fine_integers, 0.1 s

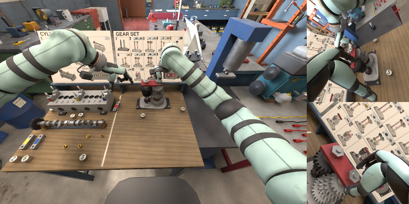R 611 -38 198, 0 1 -100, 96 27 0, 32, tips 13 9 104, 12 70 105, 5 37 62. L 488 124 262, 0 0 -100, -50 87 0, 56, tips 13 7 104, 13 -85 105, 6 -36 62. Base. Head -1 41. Camera 143 -1 547, 66 -2 -75, -2 -100 0
61072,-3784,19825,-18950,-25038,-103,3159,1251,906,10439,1249,6967,10544,549,3683,6210,48793,12374,26212,-8058,30358,-61,5576,1303,741,10424,1288,-8546,10461,562,-3644,6204,0,0,0,-225,7204

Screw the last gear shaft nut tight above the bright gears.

61049,-3743,19805,-18960,-25022,-103,2541,1251,1406,10439,1249,6467,10544,548,3684,6221,48792,12384,26212,-8057,30360,-62,5521,1308,737,10438,1293,-8567,10456,562,-3644,6215,3,-10,-4,-228,7202
